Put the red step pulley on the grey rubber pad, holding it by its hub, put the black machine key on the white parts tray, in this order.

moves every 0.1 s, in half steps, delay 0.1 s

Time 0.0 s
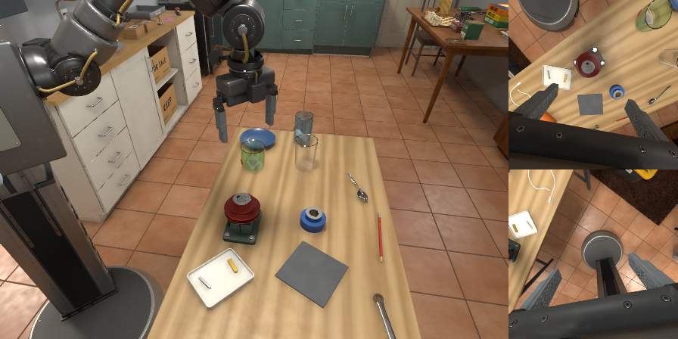C539 R394572326500600500418500443110e328481317 L496587392500600500582500557110e460495441

hold
R500496500 L500494500
R500484500e500484500 L500484500e500484500
R498466500e500466500 L500466500e500466500
R498450500e498452500 L498452500e500452500
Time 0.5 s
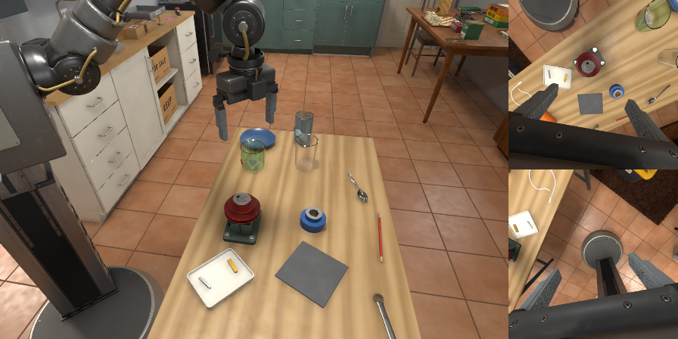C539 R394570325500600500418500443110e328480318 L496585392500600500582500557110e460494441

R498442500e496450503 L498442500e496448501
R500446500e498452502 L498446500e496450501
R500452500e498454502 L500450500e498452500
R500456500e500456500 L500456500e500456500
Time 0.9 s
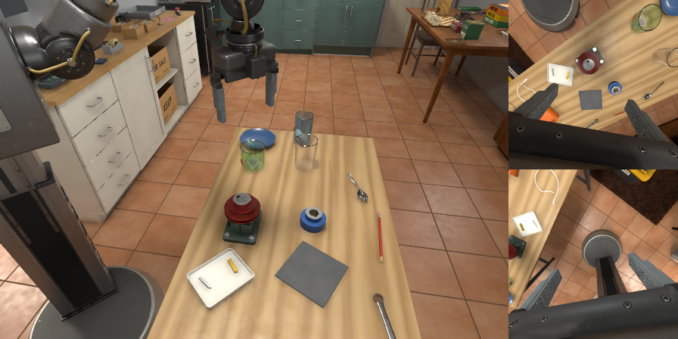C539 R393559326500600500418500443110e328470318 L496574392500600500582500557110e459484441

R500456500e500456500 L500456500e500456500
R500458500e500456498 L500456500e500456500
R498460500e502456498 L498458500e502458500
R498468500e505458495 L498466500e506462501
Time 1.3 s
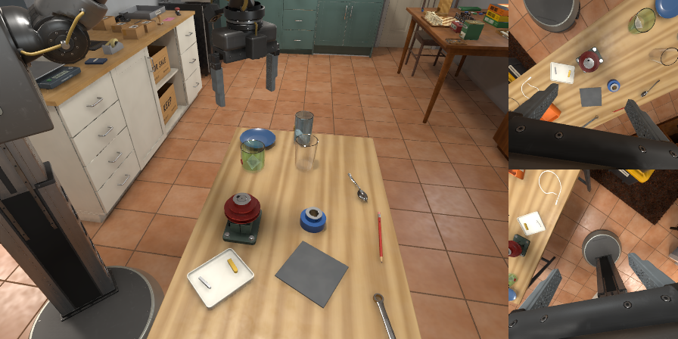C539 R394550326500600500418500443110e328462318 L496566392500600500582500557110e459475441

R500480500e505472495 Le506476501
hold
L502502500
hold
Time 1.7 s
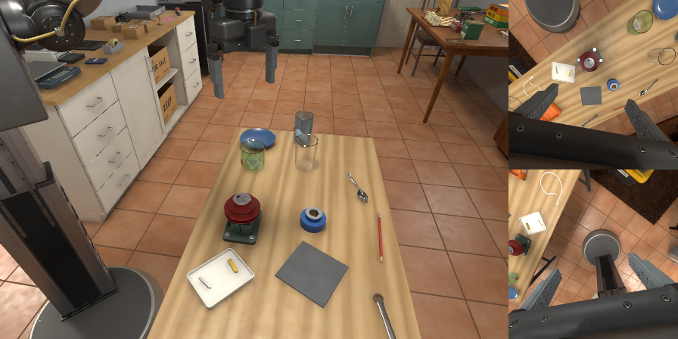C539 R394547326500600500418500443110e329456317 L496563393500600500582500557110e460470441

hold
hold
hold
L501498504
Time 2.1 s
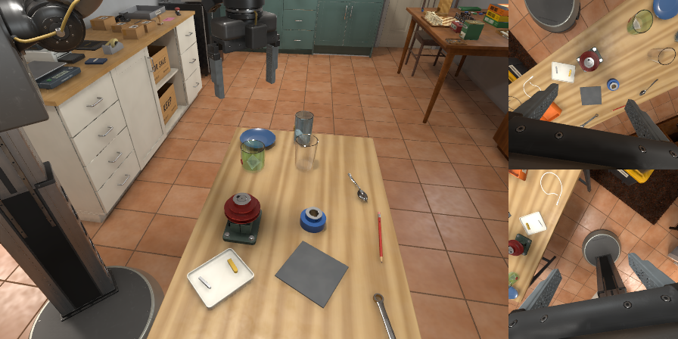C539 R394547326500600500418500443110e329456317 L496563392500600500582500557110e460470441

L503498510
L507500517498502498500
R498500500 L508500527
R498500500 L510502537495502497500
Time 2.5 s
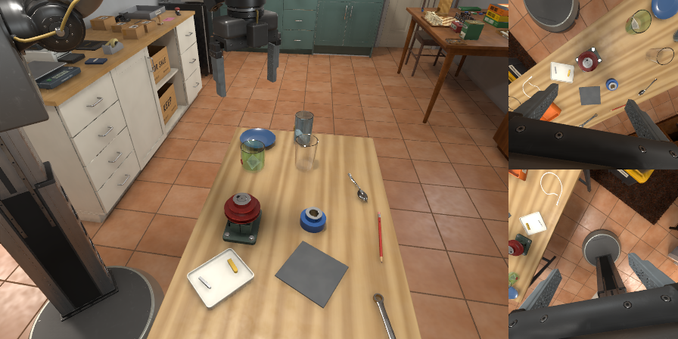C539 R394547325500600500418500443110e329456317 L497563395501600499582500557110e460470443

L511504545495502497500
L513506549495504497500
L512510555495506497500
L511516559495508497500
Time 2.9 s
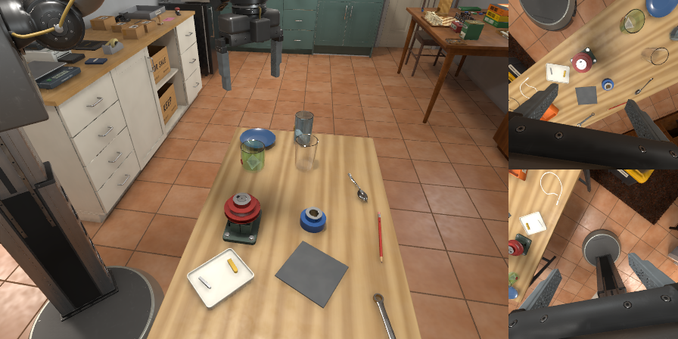C539 R394547326500600500418500443110e329456317 L500564405503600496584500554110e458473454

L508522564496508499500
L504528564496510499500e494536568
L500538565494512499500e495546572
L495546559494516499500e497554571
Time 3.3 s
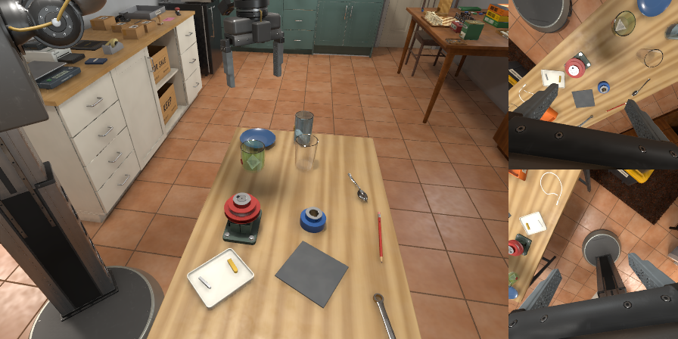C539 R393547325500600500418500443110e329456317 L500568416504600492587501549110e457477464

L488556556494518501500e496558567
L483562545494522501500e500566565
L479568536492526503500e503572558
L473574524492530503500e506578552
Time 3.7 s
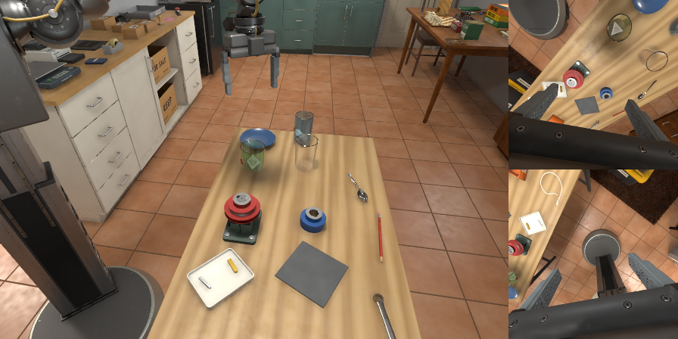C539 R394547326500600500418500443110e328456317 L498580427502599486593503537110e456489478

L470578513492534503500e509580543
L465580499492538501500e513586534
L462580488492542501500e518588524
L460576474492546499500e522586511
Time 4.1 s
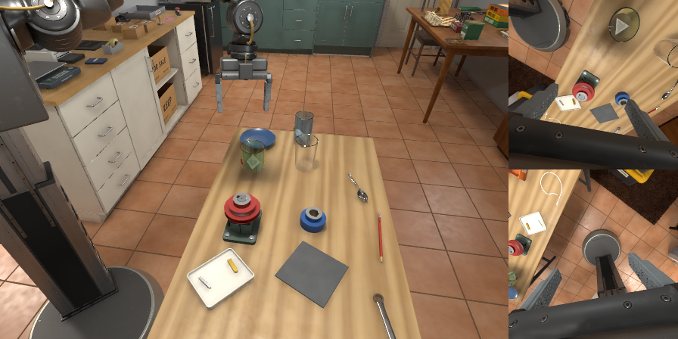C539 R394547326500600500418500443110e328456317 L492596429496598481599507513110e458505487

L458572464494550499500e527584502
L459566456493554497500e531580489
L462558449493558495500e533574479
L463550445493560493500e534566471
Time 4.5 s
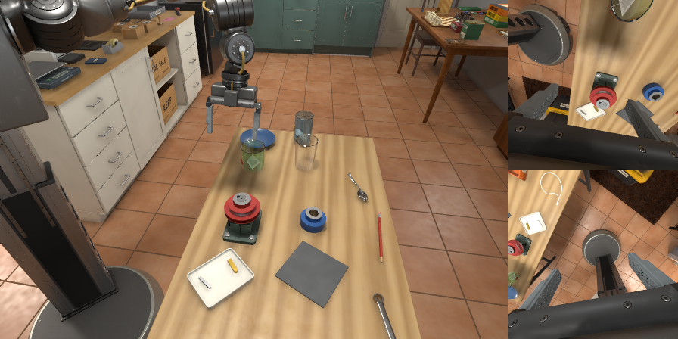C539 R394547326500600500418500443110e329456317 L483611420489597478596504472110e464526487

L467542444495560491500e537556462
L469534444496562486500e538548458
L476526445496564484500e538534454
L480520448498564484500e535526448
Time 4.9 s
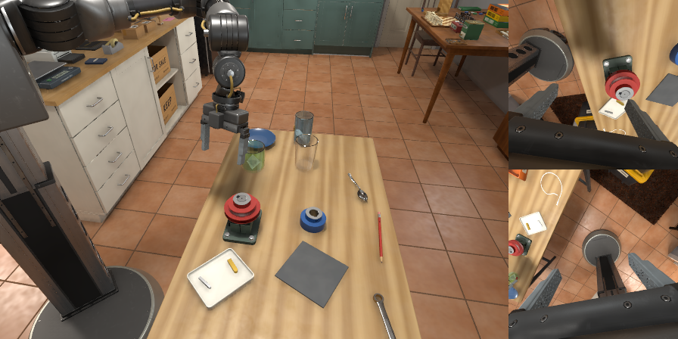C539 R394547326500600500418500443110e329456317 L478618410488597480579497438110e470534481

L487512451499562482500
L491504457501560480500
L498498462501558480500e527504451
Re504498497 L503494467503556479500e525490452
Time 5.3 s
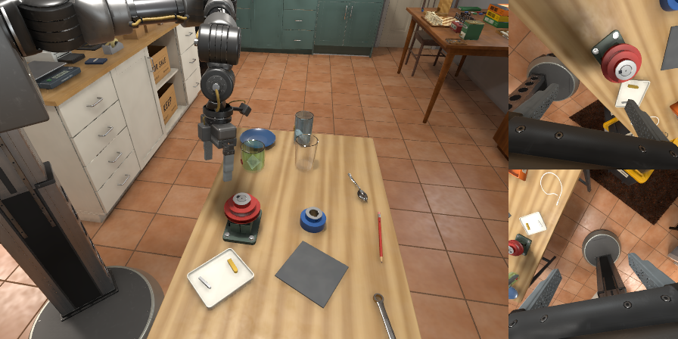C539 R394547325500600500418500443110e328456317 L476620400493598484545489411110e477538471

L508492473505554479500e523482454
Re500502498 L515486476506554475500e523474452
L517480477506550475500e517472455
L516482485507540479500e513476464
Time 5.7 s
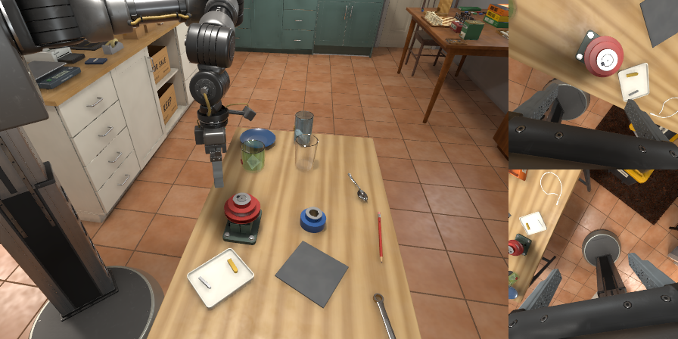C539 R394547326500600500418500443110e329456317 L478618395502599488508488401110e481535462

L519482489507538481500e510476470
L519482491508534483500e508472474
L517482493506528485500e505474479
L516482496506522487500e505476481
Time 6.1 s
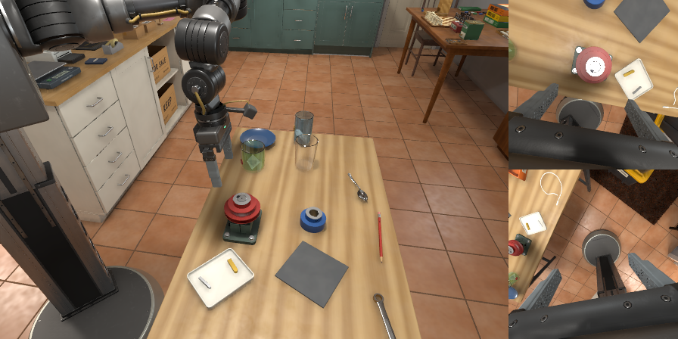C539 R394547326500600500418500443110e329457317 L481615393512599491482494402110e484530456

L514486498506518489500e504480487
L512490498505514491500e502486488
L508492499503510493500e501490492
L504494499501506496500
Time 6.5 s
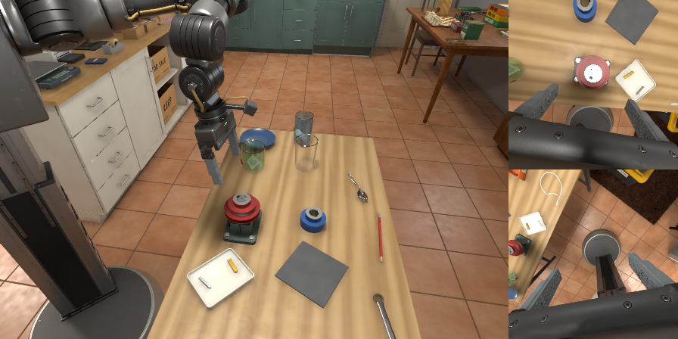C539 R394547325500600500418500443110e329456317 L484612392518598493470499405110e484526453

hold
hold
L506516497500500500460
L514536496500500500460
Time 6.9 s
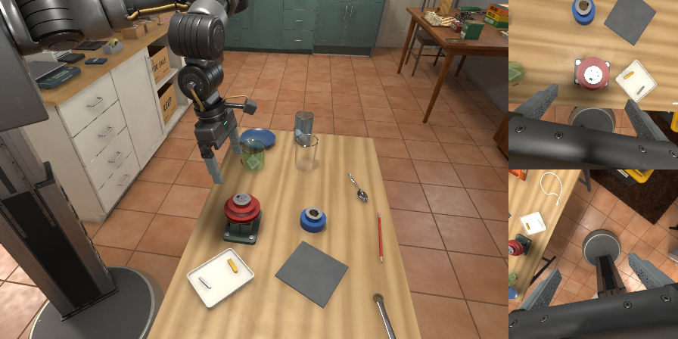C539 R394547326500600500418500443110e329456317 L484612393520598493468500405110e485526452

L523566492500500500460e506530489
L531584489500500500460e508544487
L531594491500500500470e509552482
L527588494e508546485
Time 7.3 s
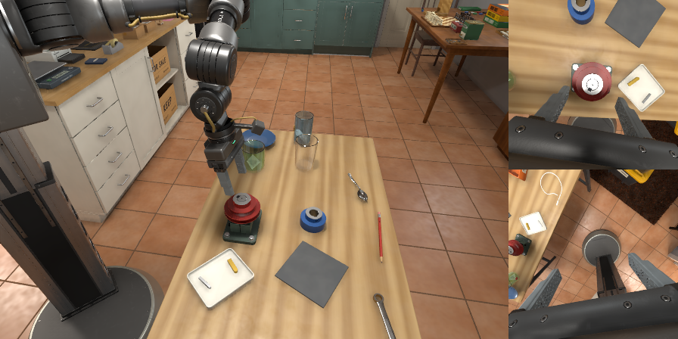C539 R393547325500600500418500443110e328456317 L489626391519598494468500405069e486531450

L516568496
L506544497
L500520498
hold
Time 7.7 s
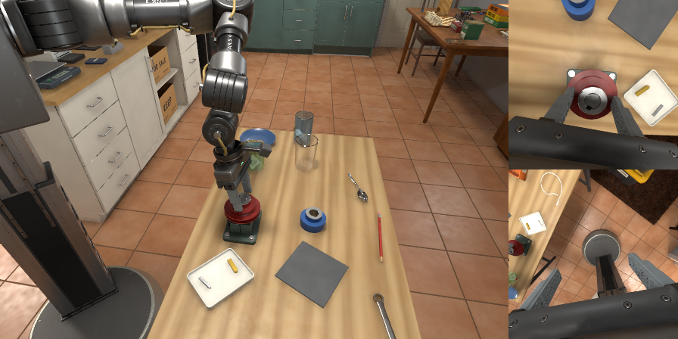C539 R394547326500600500418500443110e328457317 L492638390519598494468500405061e487538446

L500500500
hold
hold
L500500500500500500470
hold
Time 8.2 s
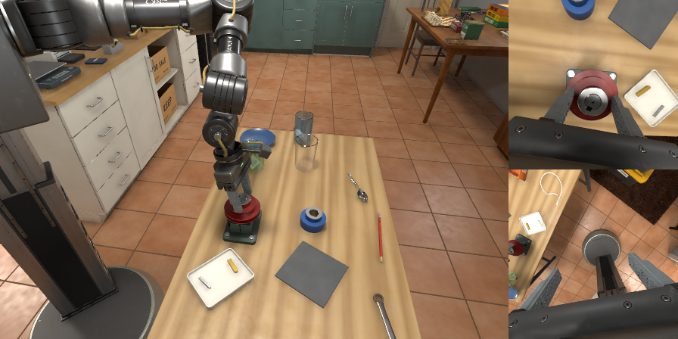C539 R394547326500600500418500443110e328457317 L492639390520598493468500405061e487538446

hold
hold
hold
hold
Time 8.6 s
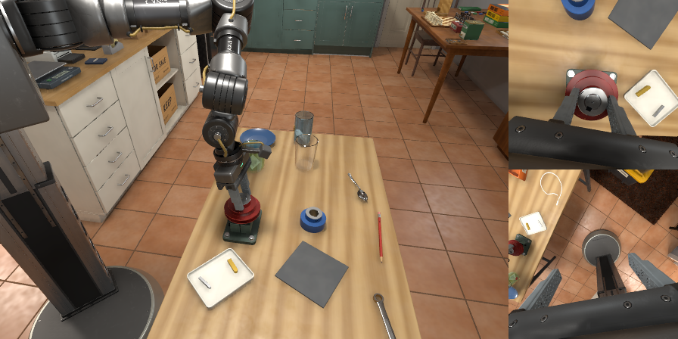C539 R393547325500600500418500443110e328457317 L492639390520598493468500405046e487538446

L500492500
L498480500
L498468500
L498462500
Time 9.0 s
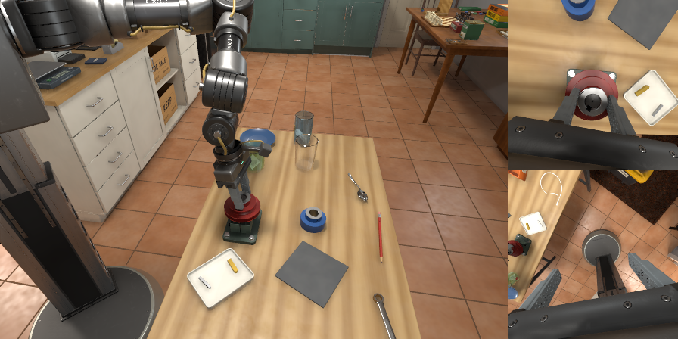C539 R394547325500600500418500443110e328457317 L492637390519598493468500405046e487538447

L498460500
L498460500
L500458500
L500454500
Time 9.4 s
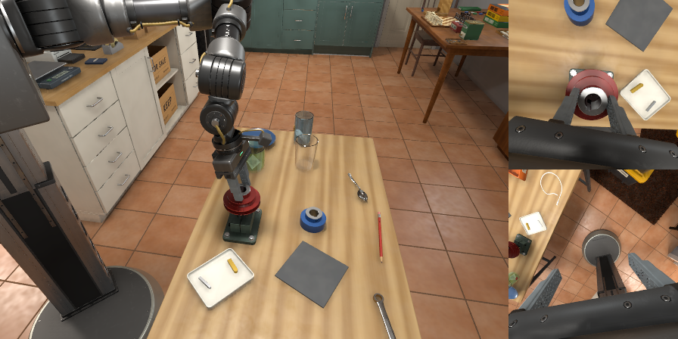C539 R394547325500600500418500443110e328457317 L492629390519598493468500405046e486536449

L511452490
L528450472500504500500
L553462450500506500500
L573486432500506498500e513480439
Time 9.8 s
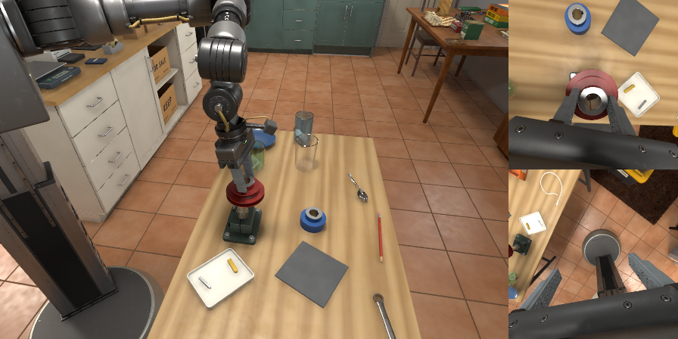C539 R394547326500600500418500443110e328457317 L496620387519598493466499406046e486533449

L584506425500506498500
L587512420500508498500
L587514420500508500500
L585512422500508498500
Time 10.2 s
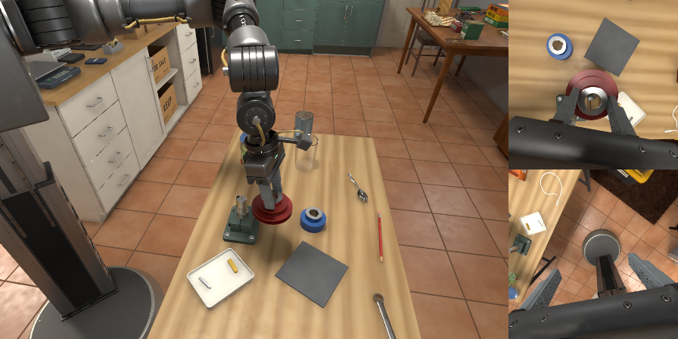C539 R394547325500600500418500443110e329456317 L513622372519598492462500407046e489530435

L582518425500508498500
L576528430500510498500
L564546442500508498500
L544562459
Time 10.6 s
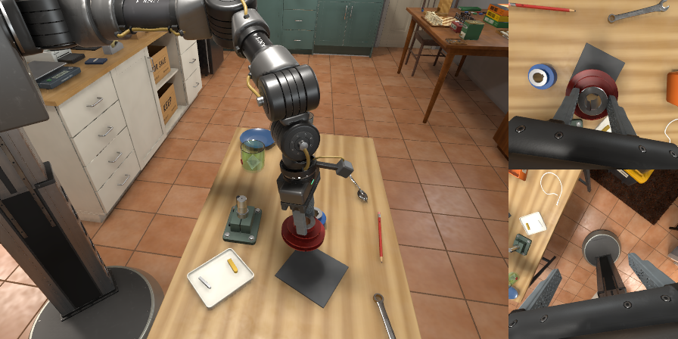C539 R394547326500600500418500443110e329456317 L529627358518598491456500410046e490533416

L525574478
L511578492e490546461
L502568502
L498554502
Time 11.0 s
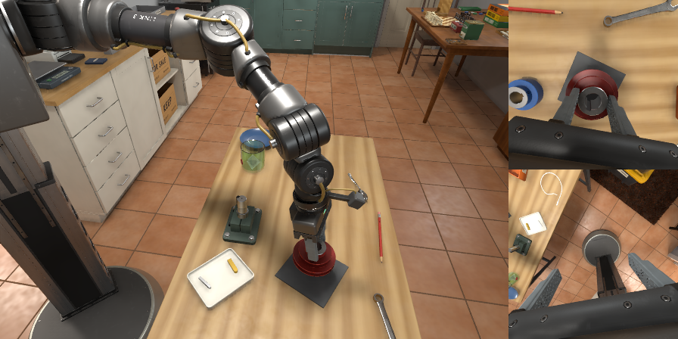C539 R394547325500600500418500443110e329456317 L534642354518598491456500410046e488543403

L498534502
L498514500
hold
hold
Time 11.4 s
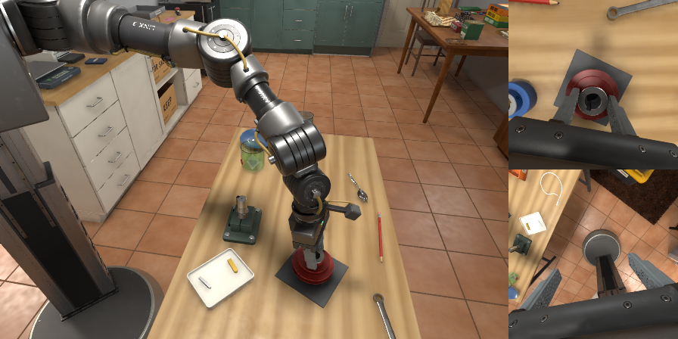C539 R394547325500600500418500443110e329456317 L534649354519598491456500410046e487548401

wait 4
L498494500
hold
hold
hold
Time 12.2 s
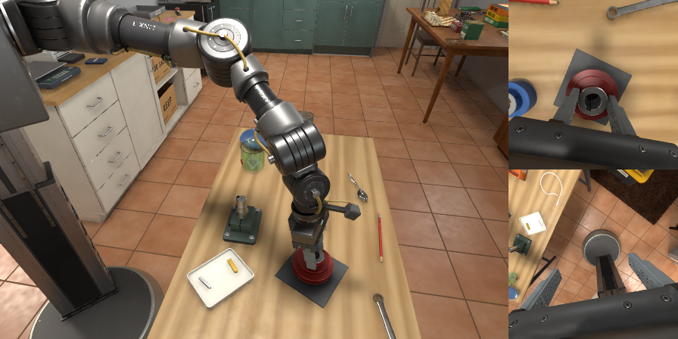C539 R394547325500600500418500443110e329456317 L534648354519598491456500410046e487548401

L498504500
L498514500
L498520500
L498518500
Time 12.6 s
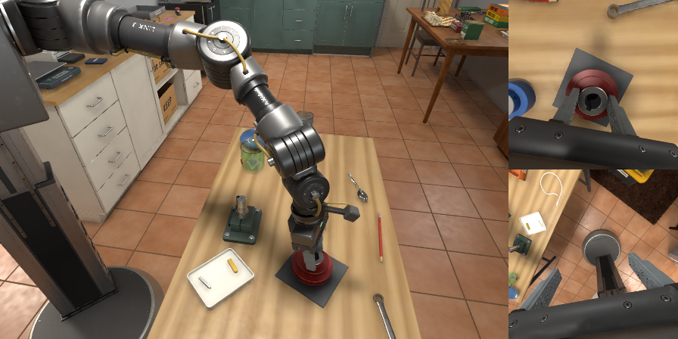C539 R394547325500600500418500443110e329456317 L534650354519598491456500410046e486549401

L500512500
L500508500
hold
hold
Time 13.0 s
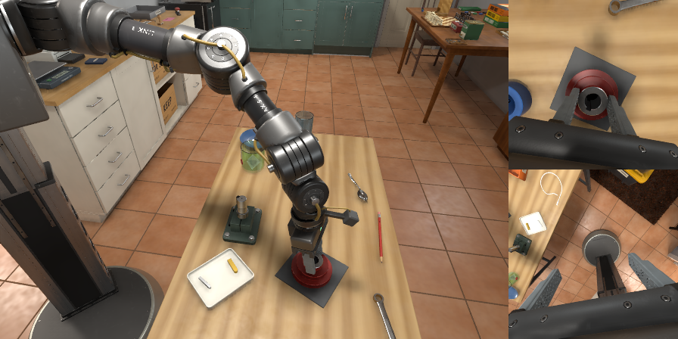C539 R394547326500600500418500443110e329456317 L534653354519598491456500410046e486551399

hold
L498506500500500500512
hold
hold
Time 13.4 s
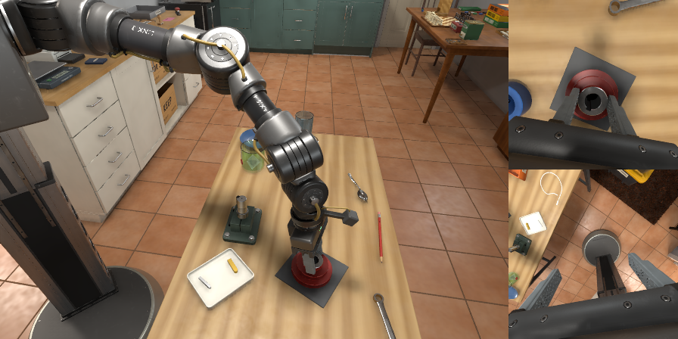C539 R393547326500600500418500443110e329456317 L534653354519598491456500410046e486551399

hold
L500498500
L500482502
L498462502500498500500
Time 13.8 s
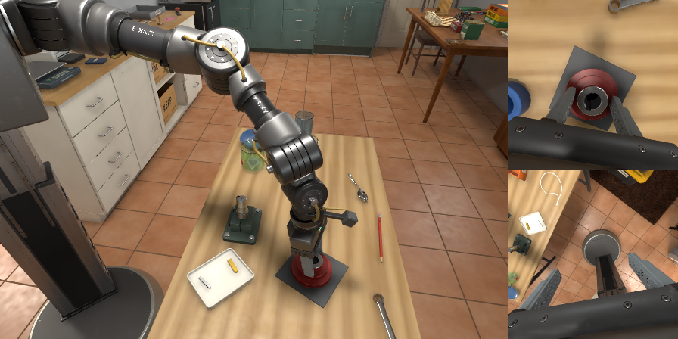C539 R394547325500600500418500443110e329456317 L534653354519598491456500410058e486552399

L492432503494490503500
L481412507491482507500
L469400521487476508500
L456404531487472510500
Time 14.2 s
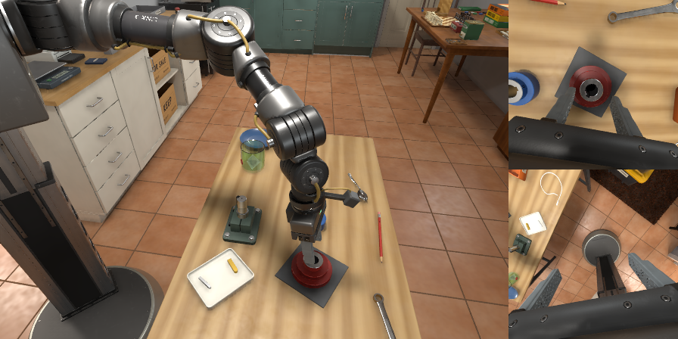C539 R394547325500600500418500443110e329456317 L532640355517598488463495407058e488544406

L449426540482462513500
L446452543478454515500
L437476554474446518500e494498622
L428488561472444518500e487500629
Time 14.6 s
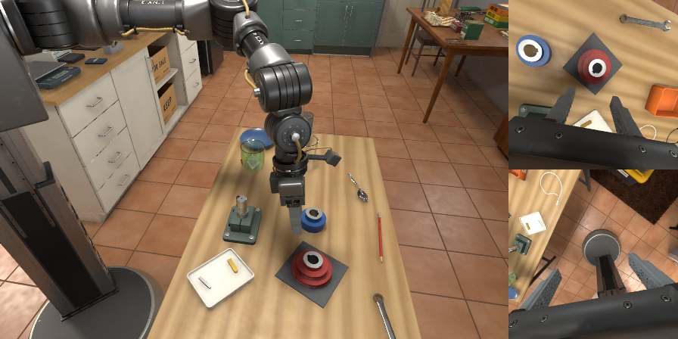C539 R393547326500600500418500443110e329456317 L522626362514597479490481402058e490537427

L420494571470442519500
L414494574470442519500
L414494576470442519500
L414494576470442519500
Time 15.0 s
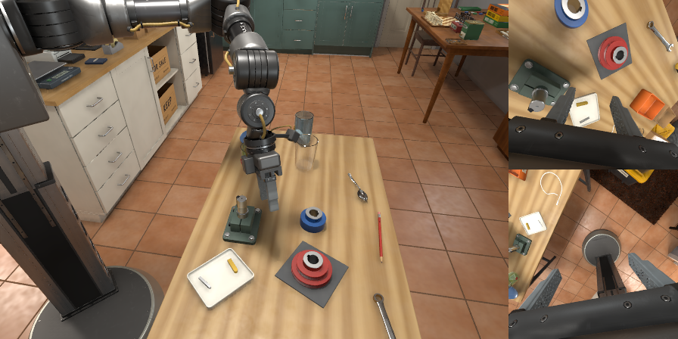C539 R394547326500600500418500443110e329456317 L506625376514593466531463412058e485538453

L416496575471442521500
L420498571471444521500
L436504558470442519500
L454508541472442518500
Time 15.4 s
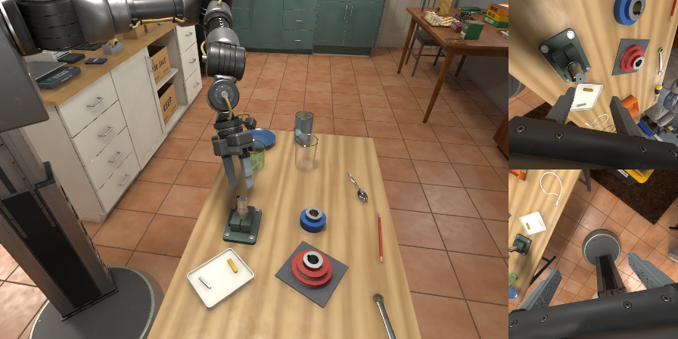C539 R394547326500600500418500443110e328456317 L490624390519587454566454441058e473539477

L469514525472442518500e463506548
L480518515470444519500e470510531
L489520508470444517500e490500514
L491524509472444516500e507492493
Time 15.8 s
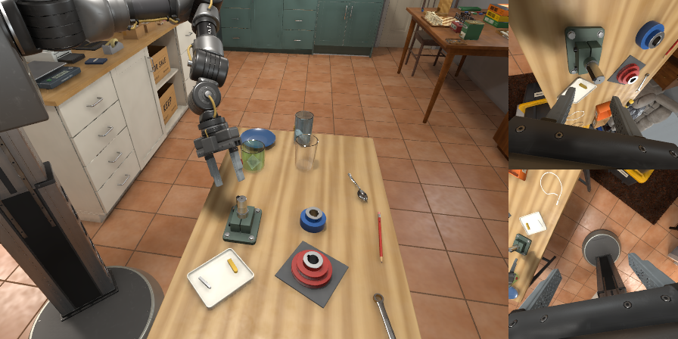C539 R394547326500600500418500443110e329456317 L484627395531579447589456487058e464540487

L493524505472444516500e526494472
L496524503470444517500e533502461
L498524500470442519500e541518449
L500524500470442517500e542532441
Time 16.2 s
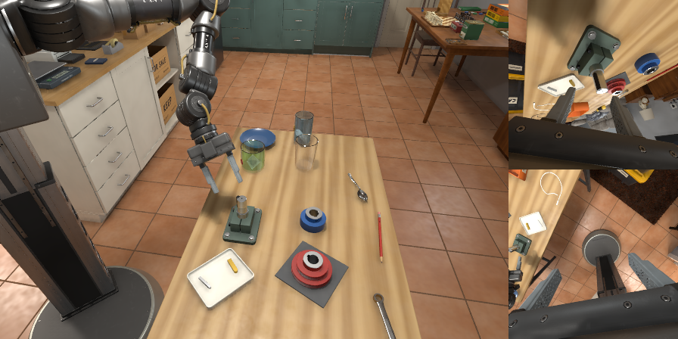C539 R393547326500600500418500443110e329456317 L483632396542573446591467525058e468539483

L500524500470442517500e539546436
L500526502472442516500e529562439
L500526502472444516500
L498524502474448514500
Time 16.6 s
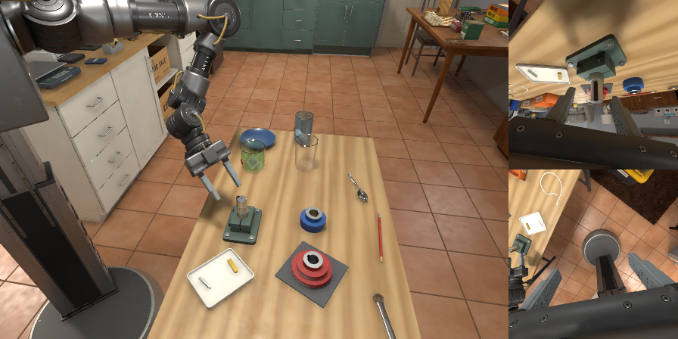C539 R394547325500600500418500443110e329456317 L483637396554569451576486563058e476547472

L500516500479460509500
L500512500487472506500e501544482
L502506500494486503500
L502500500498494500500
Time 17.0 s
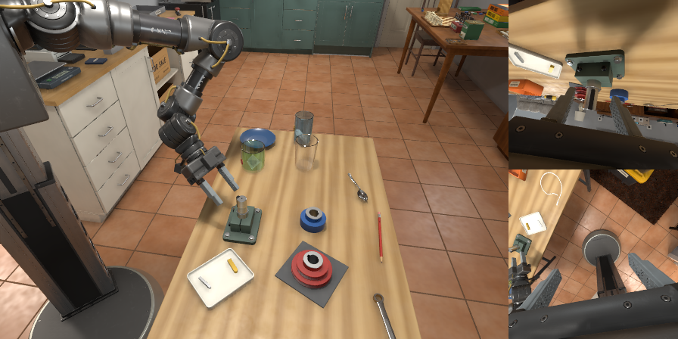C539 R394547325500600500418500443110e329456317 L482641397561567457558500582058e477559464

hold
hold
hold
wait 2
L500500498
